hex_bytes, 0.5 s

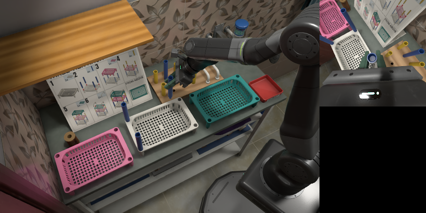R 14 797 636, -63 78 2, 3 0 100, 19. Camera 1000, -2 83 55, 100 2 0

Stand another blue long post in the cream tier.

76C8357AD800800800FDB
